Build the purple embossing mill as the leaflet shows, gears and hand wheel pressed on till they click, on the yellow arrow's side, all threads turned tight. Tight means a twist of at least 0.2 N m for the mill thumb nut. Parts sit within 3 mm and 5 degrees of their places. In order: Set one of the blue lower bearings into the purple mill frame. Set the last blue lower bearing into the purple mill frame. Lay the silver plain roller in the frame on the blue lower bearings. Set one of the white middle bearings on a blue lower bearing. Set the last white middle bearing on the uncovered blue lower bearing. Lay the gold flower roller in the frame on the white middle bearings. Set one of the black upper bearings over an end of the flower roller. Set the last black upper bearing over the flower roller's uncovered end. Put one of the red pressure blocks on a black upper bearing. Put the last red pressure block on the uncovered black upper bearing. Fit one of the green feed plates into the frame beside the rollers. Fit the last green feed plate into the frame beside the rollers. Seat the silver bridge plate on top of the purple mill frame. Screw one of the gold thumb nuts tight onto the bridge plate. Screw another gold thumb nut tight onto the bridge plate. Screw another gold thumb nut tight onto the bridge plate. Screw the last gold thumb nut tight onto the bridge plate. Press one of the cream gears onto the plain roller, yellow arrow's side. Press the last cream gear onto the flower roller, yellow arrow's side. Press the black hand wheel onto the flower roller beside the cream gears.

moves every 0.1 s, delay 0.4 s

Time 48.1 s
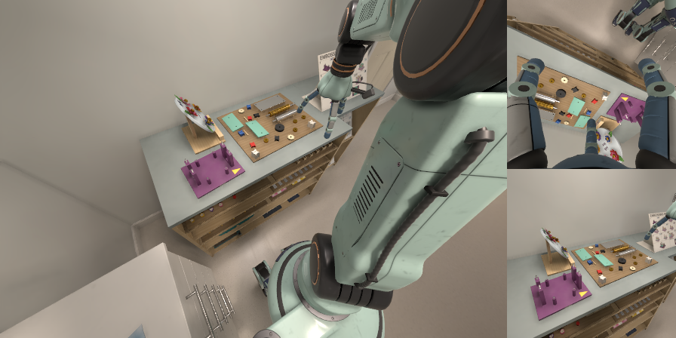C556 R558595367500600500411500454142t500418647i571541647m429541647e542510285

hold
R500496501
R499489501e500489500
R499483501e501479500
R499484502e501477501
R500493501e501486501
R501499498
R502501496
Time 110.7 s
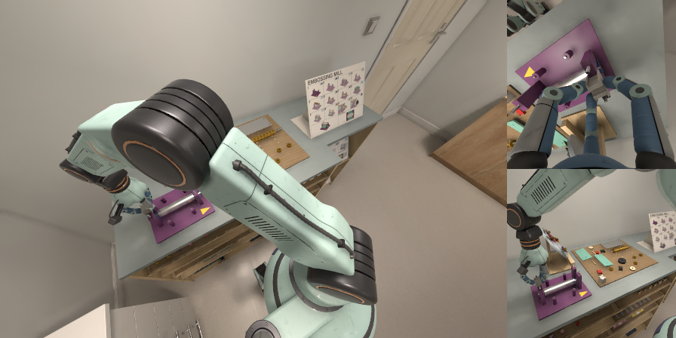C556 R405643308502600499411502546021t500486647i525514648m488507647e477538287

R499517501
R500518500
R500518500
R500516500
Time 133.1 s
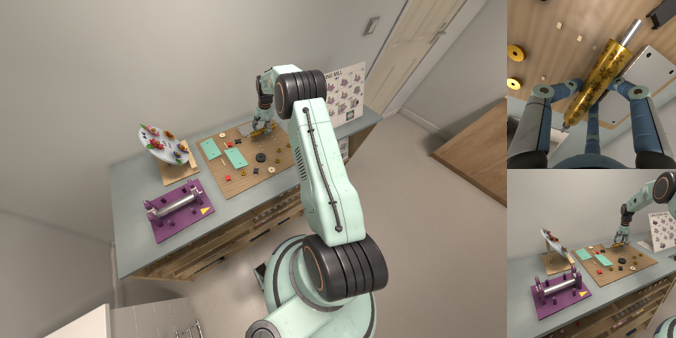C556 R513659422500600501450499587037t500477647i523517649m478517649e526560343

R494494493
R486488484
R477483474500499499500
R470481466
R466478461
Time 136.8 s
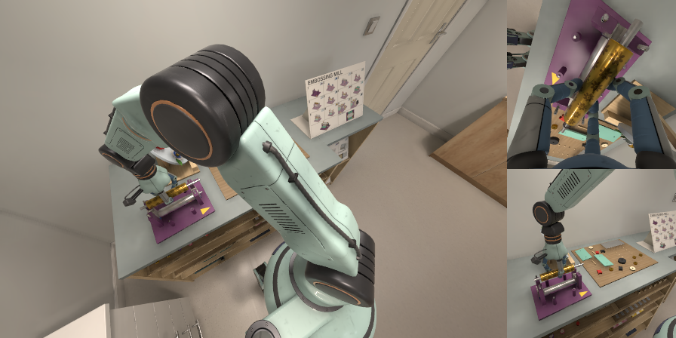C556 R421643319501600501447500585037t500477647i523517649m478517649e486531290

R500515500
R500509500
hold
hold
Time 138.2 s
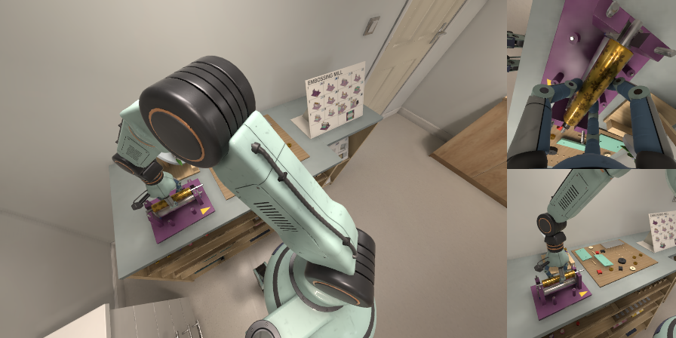C556 R421652319500600499448501585037t500477647i523517649m478517649e483534293

hold
Rt500490500i508504500m492504500
Rt500492499
Rt500493498m493504500
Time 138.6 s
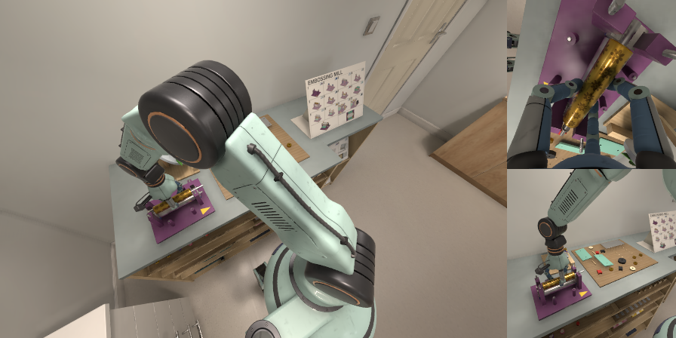C556 R421655319500600499447501585037t500477646i522518649m478517649e482536293

R501500500t500490499i506504500m493505500
R500501500t500490501i502501500m497501500
Ri501498499m499498499
Rt500497501i500497498m500497498
Ri501497498m500497498
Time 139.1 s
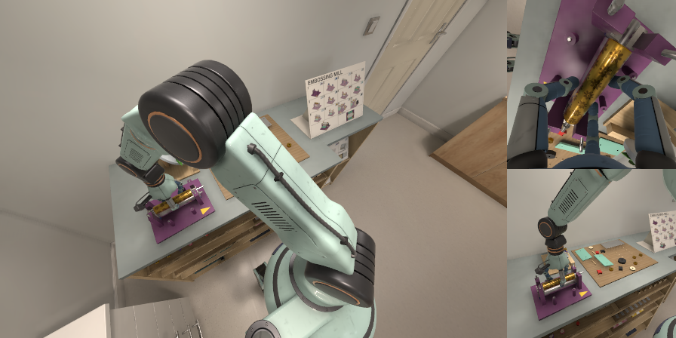C556 R421655319499600499447500585050t500470646i528520649m472520649e482536293

hold
Rm499499499
Rm498498499
Ri502498500
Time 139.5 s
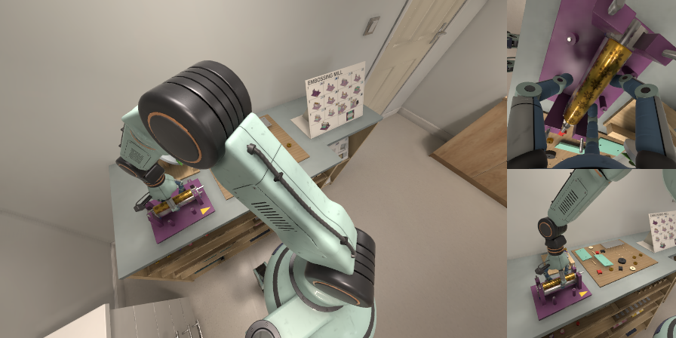C556 R421655319500600499447501585061t500460646i531521648m468521649e482536293

R501498500m498497500
R501488500
R501476499
R502464500i500499500m501497501
R506457503i499501500m502500501
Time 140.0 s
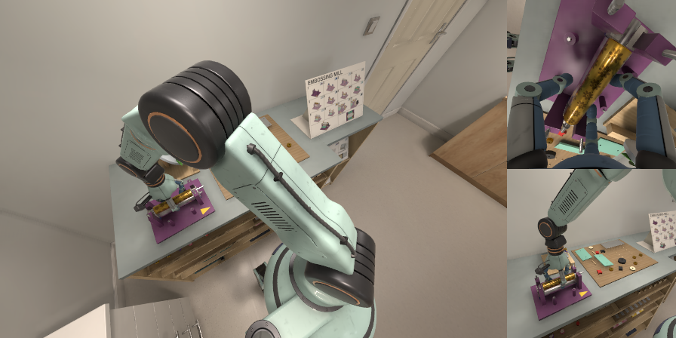C556 R421655319500600499447501585061t500460646i533519647m467519646e482536293

R518456510500501499500m501502500
R530462516500502499500
R541475521500502500500
R547489525500502500500
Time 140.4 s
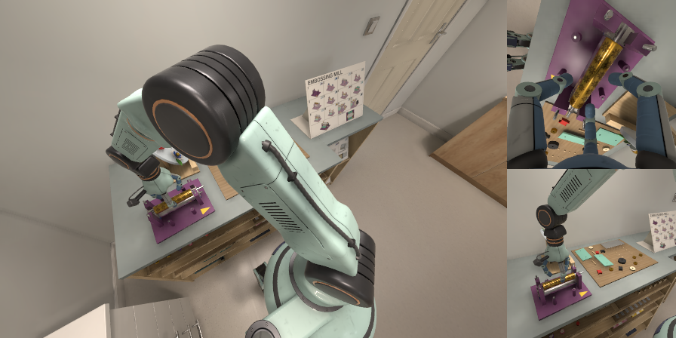C556 R422643320499600499447500585061t500460646i534518647m466516647e486531291

R550497527500503499500
R551499527500503499500
R551500527501503499500
R551500527501503499500
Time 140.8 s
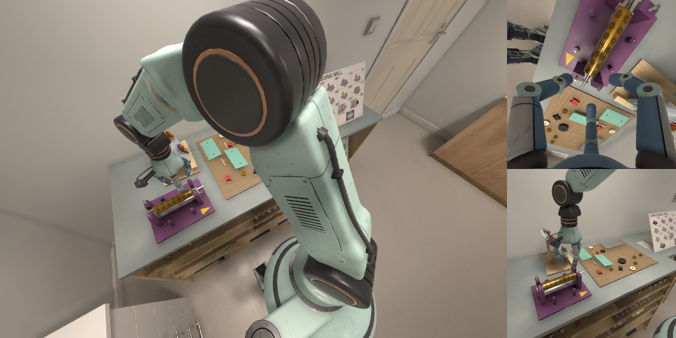C556 R434630326499600499449500586061t500460646i533519647m467518647e500521290

R551500527500503499500
R551501526500503499500
R552501527501503499500
R551501527501503499500
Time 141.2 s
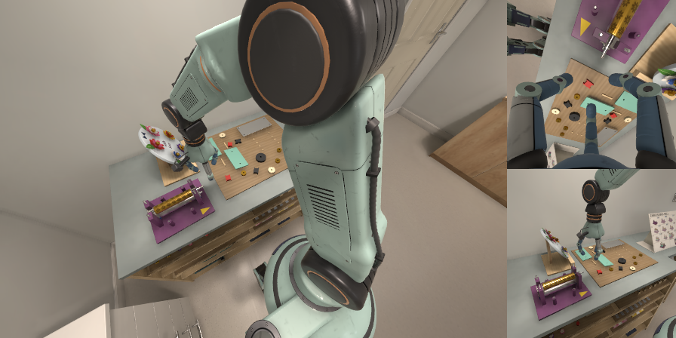C556 R459629339499600500453500588061t500460646i533519647m467519647e512516291

R550507526
R547516525501502498500
R539530522501502498500
R531542517500502499500
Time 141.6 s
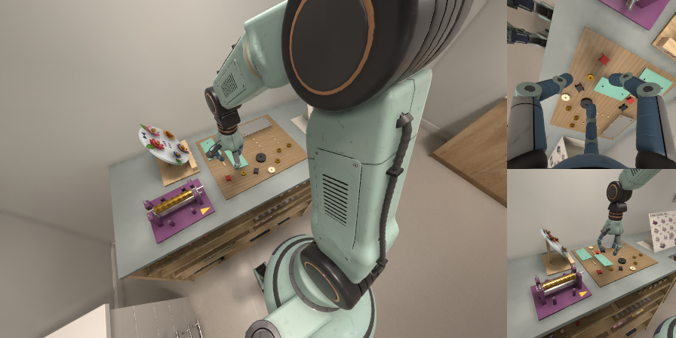C556 R482629350499600500457500590061t500460646i533519647m467519647e521514292

R522548512
R514545508501501499500
R507536504
R502524501
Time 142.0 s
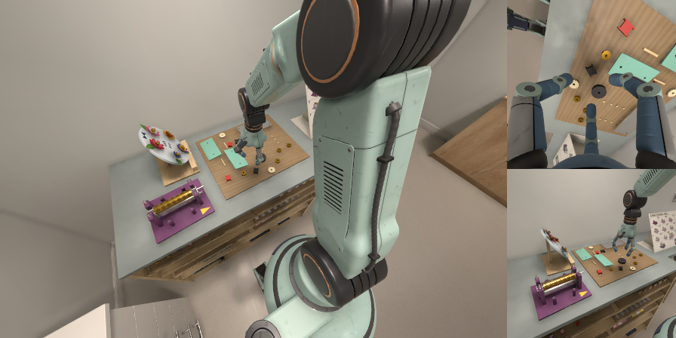C556 R501638360500600500460500592061t500460646i533519647m467519647e525516299

R500512500
hold
hold
R500500500
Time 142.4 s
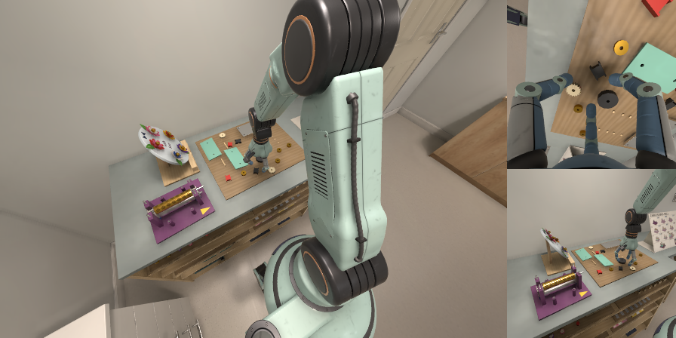C556 R507655363501600500461500592061t500460646i533519647m467519647e523523311

Rt500509501m508496500
Rt500506503m505497502
Rt500506503m505497502
Rt500508502m505497502
Rt500511500m507497501
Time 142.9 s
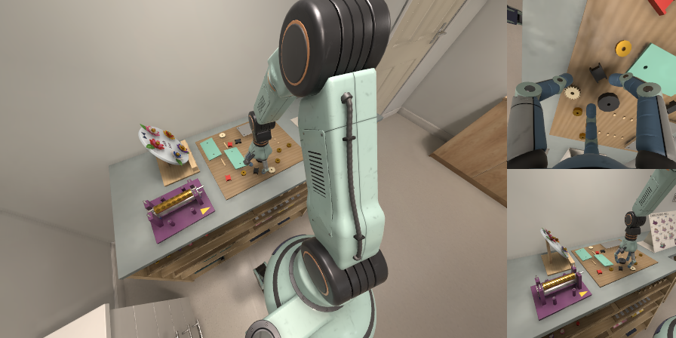C556 R506657363501600500461500592061t500460646i533519647m467519647e523525313

Rt500513499m508496500
Rt500514497m509495498
Rm509495498
Rm508495498
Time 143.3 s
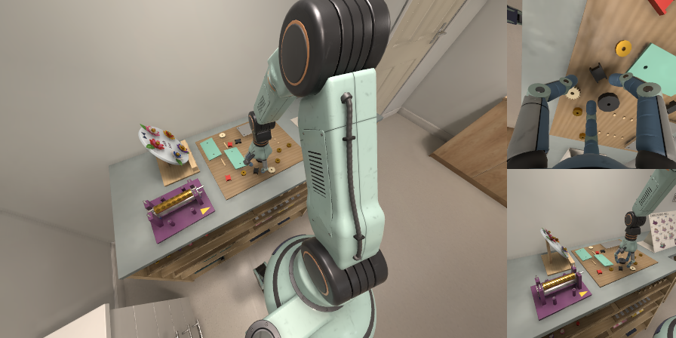C556 R507657363501600500461500592051t500469649i533519647m473515649e523525313

hold
hold
hold
R500509500500501501500
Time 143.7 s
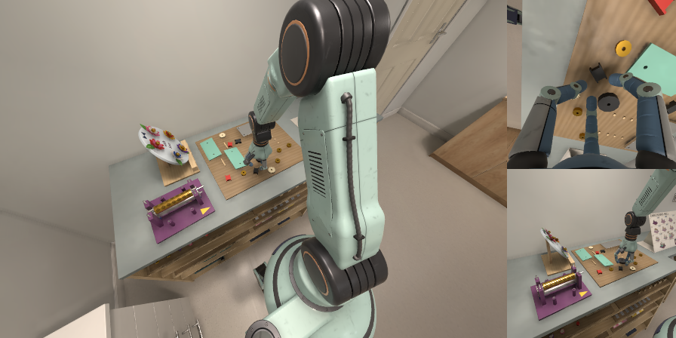C556 R506657363501600500461500592033t500485647i533519647m483510648e523525313

R500517500500502501500
R500519500
R499517500
R499516500
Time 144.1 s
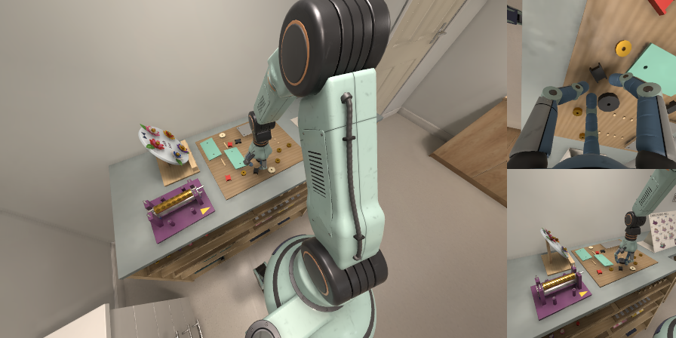C556 R506657363501600500461500592028t500487647i533519647m488507647e523525313

R500513500
R500508500
hold
hold
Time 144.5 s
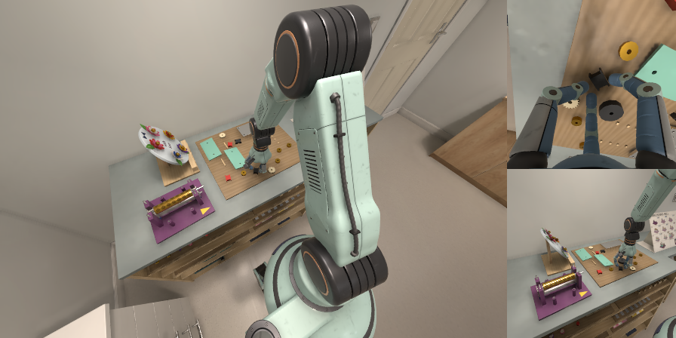C556 R506665363500600500463500593027t500487647i533519647m488507647e521529318

Ri495498500
Ri496498501
Ri496498501
Ri496498501
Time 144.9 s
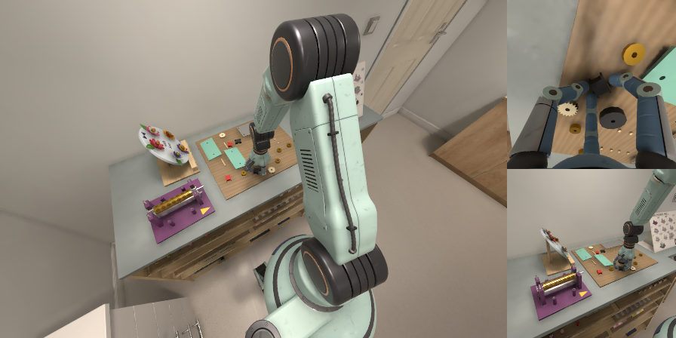C556 R506669363500600500463500593027t500487647i533519647m488507647e520531320

Ri496497500
Ri495497500
hold
hold
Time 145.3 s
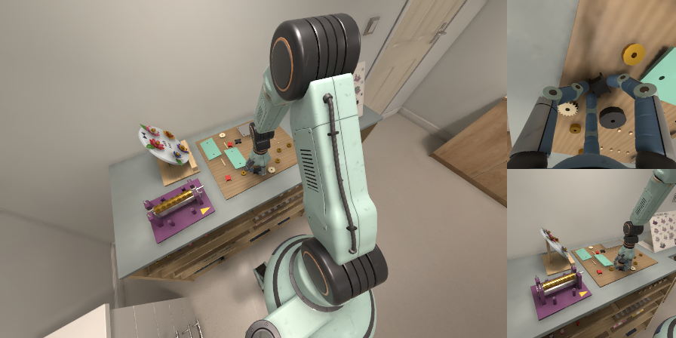C556 R506668363500600500463500593025t500487647i530517648m488507647e520531320

hold
R501495500
R501489500t500499500
R500483500
R500479500i497498499m501501499
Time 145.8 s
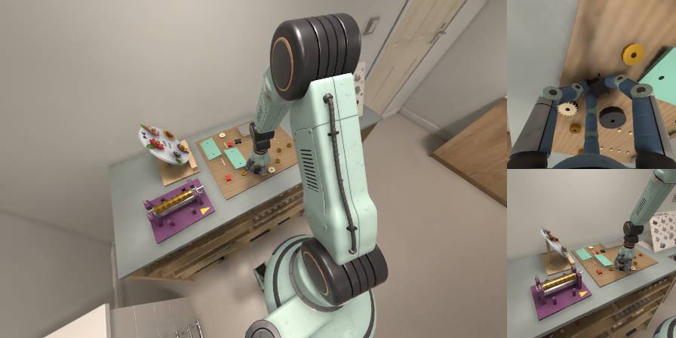C556 R506668363500600500463499593023t500487647i527515648m488507647e520531320

R500480500
R500485500t500501501m502501499
R500492500i496498500
Rt500502501m502502500
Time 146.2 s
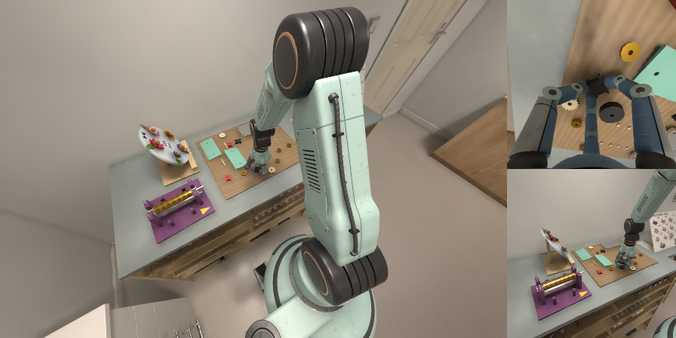C556 R506664363500600500463499593023t500486647i526515648m488506647e521528317

Rt500502499i496497499
Ri496497499m502501501
R498499499
R491494496500499500500
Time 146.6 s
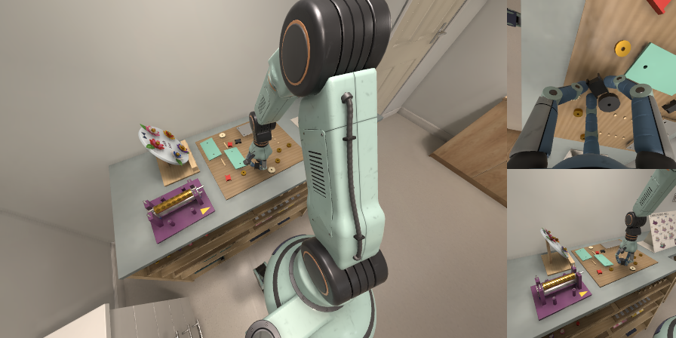C556 R506657363500600501463499593022t500486647i526515648m488507646e523525313

R483488491500497500500
R471483484499494500500
R461479478499492500500
R455477475499490500500
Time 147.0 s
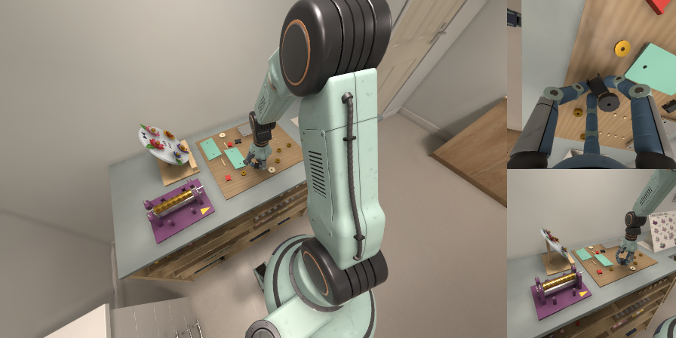C556 R506657363500600500463500593022t500487647i526515649m488508647e523524313

R453476474499490500500
R453475475499491500500
R453475475498491500500
R453476474498490501500
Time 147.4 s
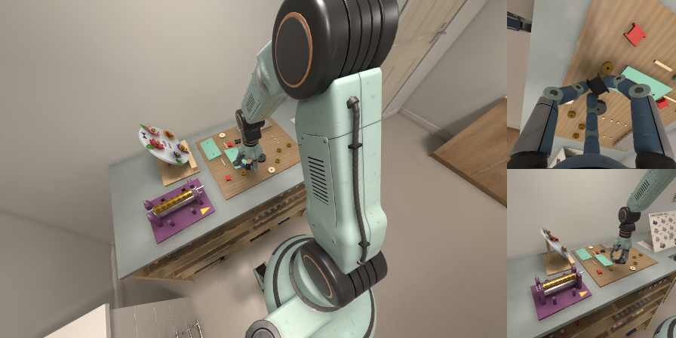C556 R497651358500600500457500590022t500487647i526514649m489507648e519521306

R452478474499490501500
R451482474499490501500
R449488473498490501500
R449497472498490500500
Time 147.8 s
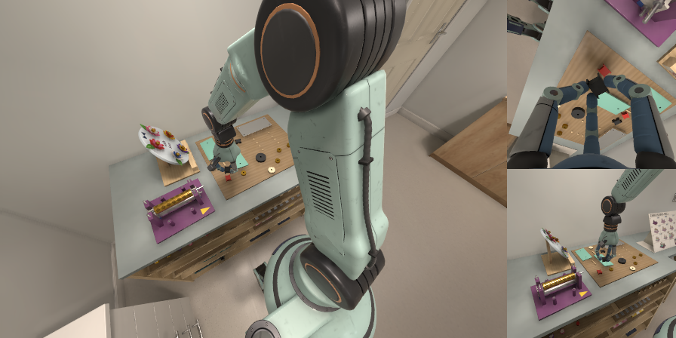C556 R473639345501600499443502582022t500487647i526514649m489507648e514518297

R449503473498490500500
R449505473498489501500
R448505472499489501500
R449505472499490501500
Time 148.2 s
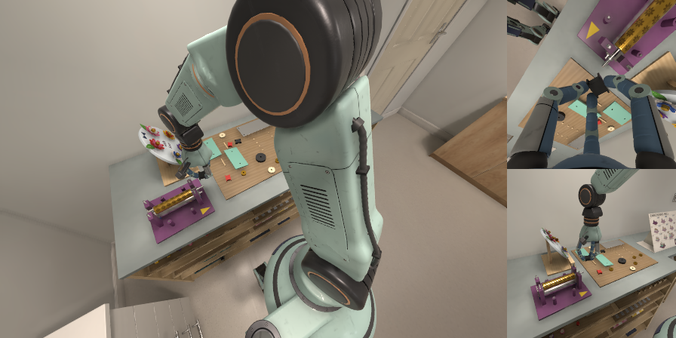C556 R452631334501600498431502572022t500487647i526514649m489507648e508518292

R449506472499490501500
R453506475499490501500
R460506479499492502500
R475512486499495502500
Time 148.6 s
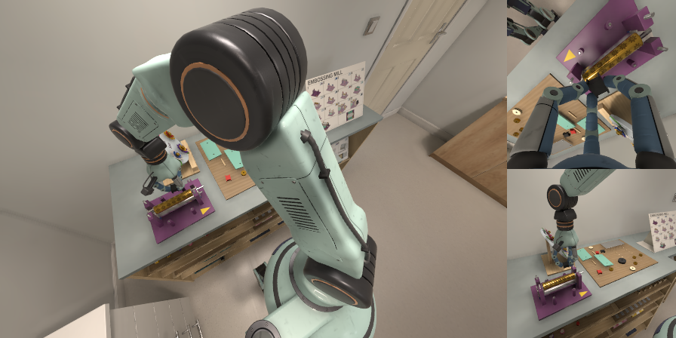C556 R429633321502600496420504560022t500487647i526514649m489507648e494525290

R489518494
R497520499
R500517500
R500510500
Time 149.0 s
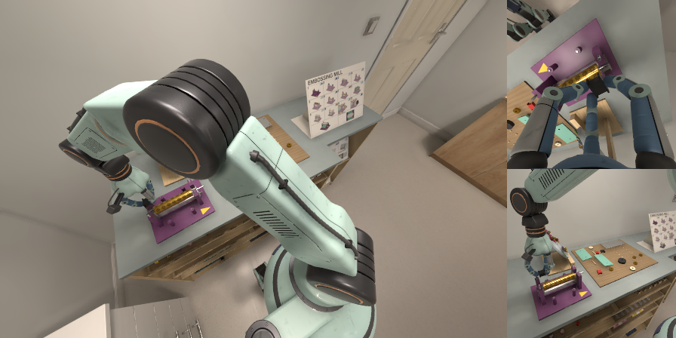C556 R408635310502600495412504548022t500487647i526514649m489507648e481534287

R500503501
hold
hold
hold
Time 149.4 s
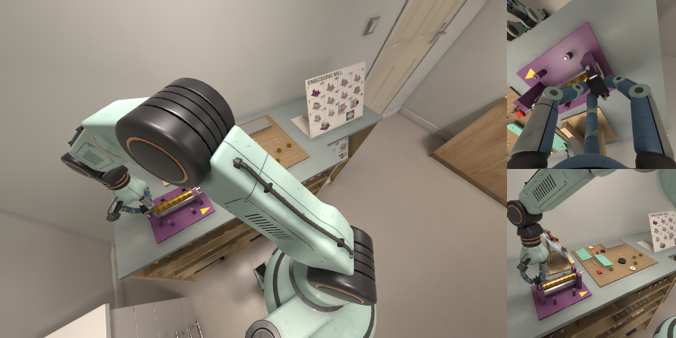C556 R405643309501600495411503546022t500487647i526514649m489507648e477538288

R501501500501500501500
R502502499502501502500
R502501499502502502500
R501501499502502502500
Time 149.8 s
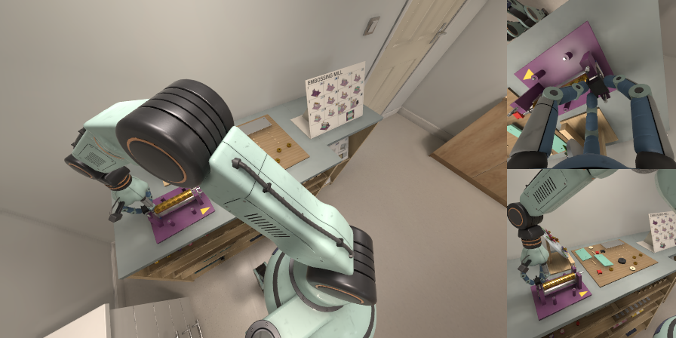C556 R405644309501600495412503546022t500487647i526514649m489507648e477539288

R500501500
hold
hold
hold
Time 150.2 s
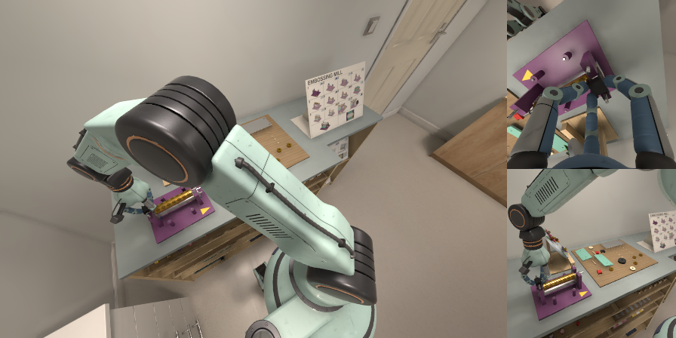C556 R406644309499600497412500548022t500487647i526514649m489507648e478537287

hold
R500501500501500500500
hold
R500502500
R500503500
R500504500501500500500
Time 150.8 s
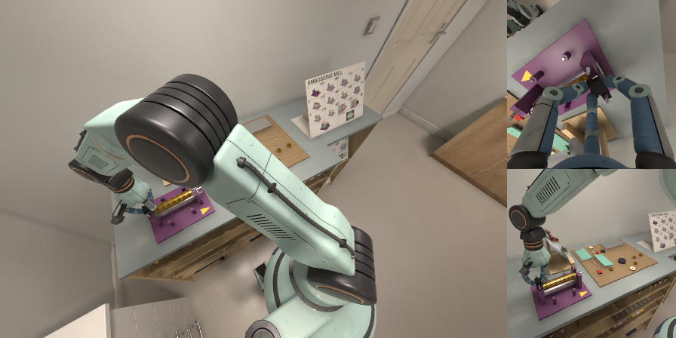C556 R406645309498600498413499549022t500487647i526514649m489507648e478537287

R500505500
hold
hold
R500500500
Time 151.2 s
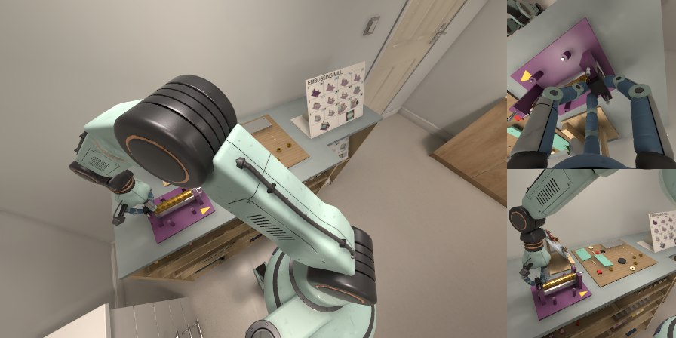C556 R406646309498600499413498549022t500487647i526514649m489507648e478537287

hold
hold
R499504499
R499507499501500499500
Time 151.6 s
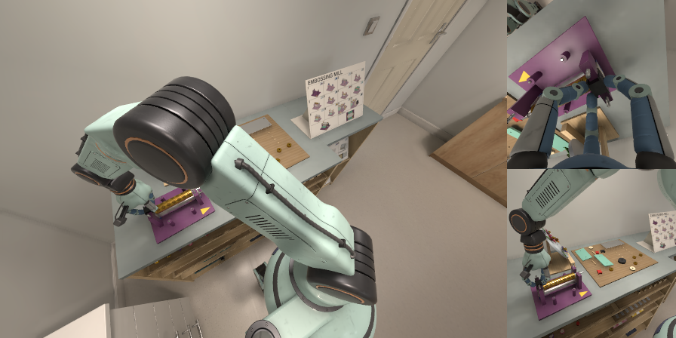C556 R406647309498600500413498549022t500487647i526514649m489507648e478537287

R499505500
hold
R500501500501500500500t500499500m498500499
Rt500498499m496500500
Rm496500500
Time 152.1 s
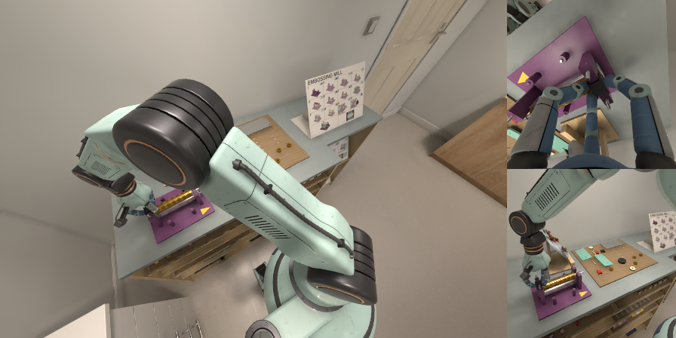C556 R406649308498600500413498549022t500487647i526514649m489507648e477538287

R500500500m498500500
Rt500496499i501500500m497502500
Rm497503500
Rt500496499
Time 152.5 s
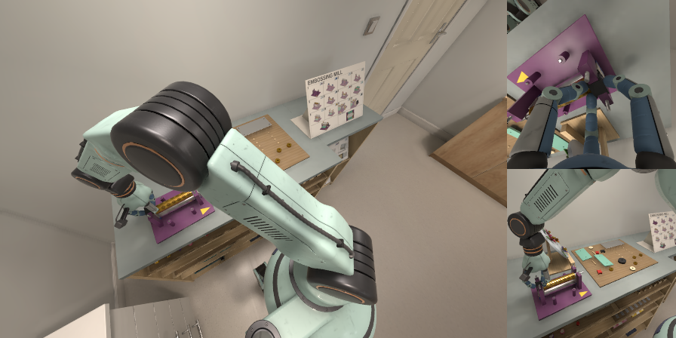C556 R406649309499600502413498548023t500486647i526514649m487507647e476538287

Rt500496499i499500500m497503499
Rt500494500i499500500m497502499
Rt500493501m497502499
Rt500492502m497502500
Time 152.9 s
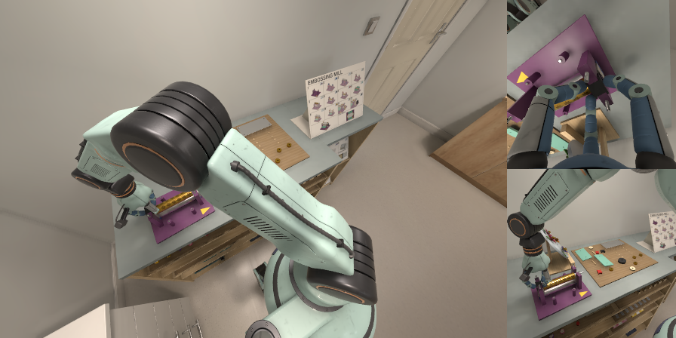C556 R406649309499600502413498549028t500482645i526514649m484508647e476538287

Rt500492501m496502500
Rt500492501m496502500
Rt500493500m496503500
Rt500492500m496503500
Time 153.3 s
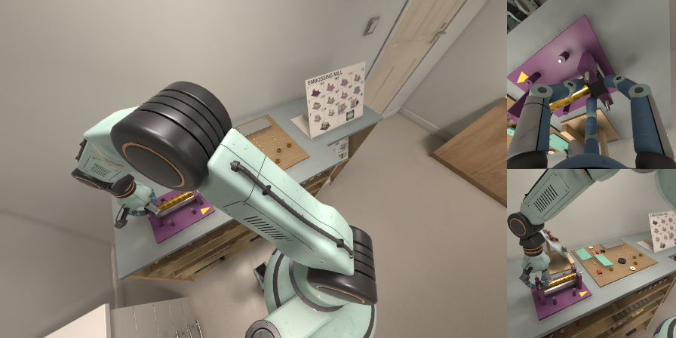C556 R406649309499600502413498549035t500476645i526514649m481511646e476538287

Rt500494500m495503500
Rt500496500m495503500
R500502500m495503500
R500507500m494503500
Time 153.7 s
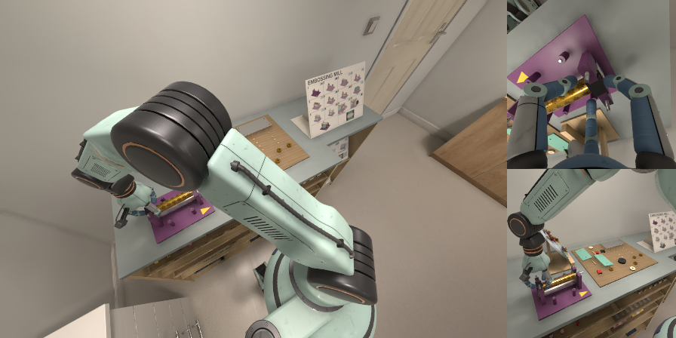C556 R406649309499600502413498549045t500466647i526514649m476514646e476538287

R500508500
hold
hold
hold
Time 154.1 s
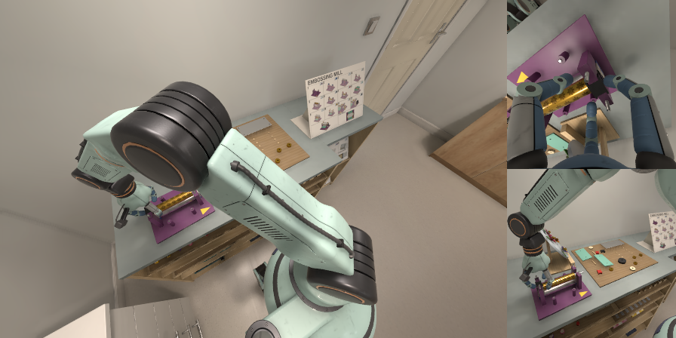C556 R405649309499600502413498549053t500460646i526514649m471517646e476539287

Ri503502499
hold
Ri503502499
Ri503502499
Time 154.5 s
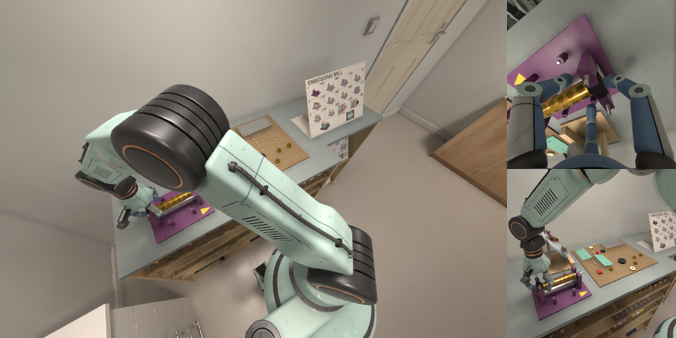C556 R406651309499600502413498549056t500460646i526514649m467519646e476539287

Ri503502499
hold
Ri501501499
hold
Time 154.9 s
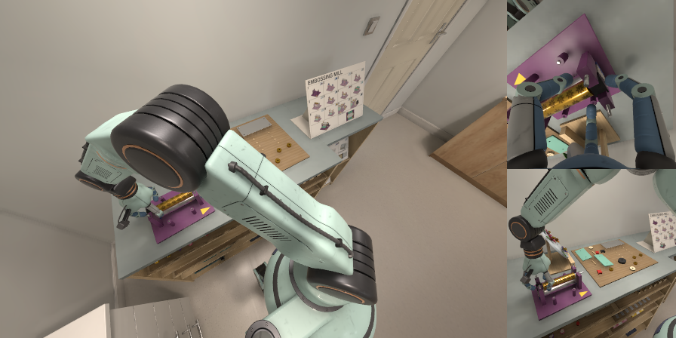C556 R406651309499600502413498549058t500460646i529516648m466519646e476539287

hold
R500488500
R500474500
R502461502500501500500
R506457507499502500500
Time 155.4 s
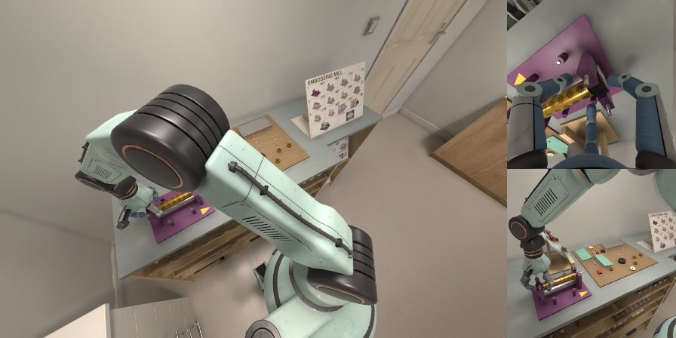C556 R406651309499600502413498549060t500460646i531518647m466519646e476539287

R516472524499505500500
R527490542500509499500
R533499550500511499500
R533500550500511500500
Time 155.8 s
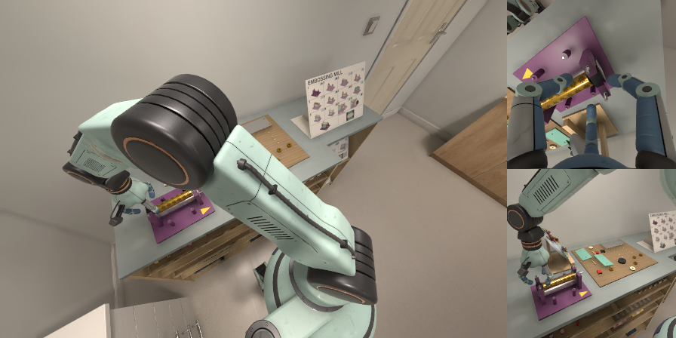C556 R406641309498600502413498549060t500460646i531518646m466519646e479535286

R533500549500511500500
R533500549500511499500
R533500550500511499500
R533500550500512499500
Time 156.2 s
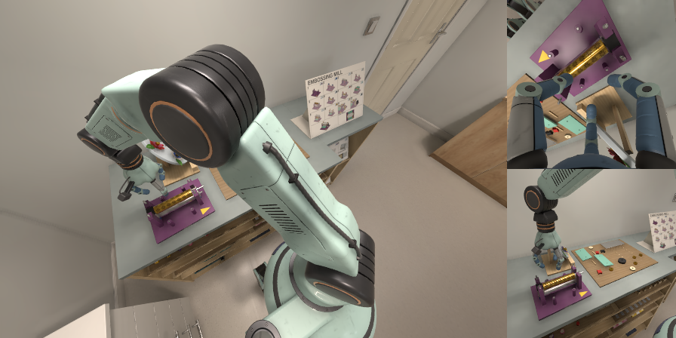C556 R416634324499600501419498559060t500460646i531518646m466519646e487530291

R533500549500511500500
R533501550500511500500
R533500550501511499500
R533500549501511499500
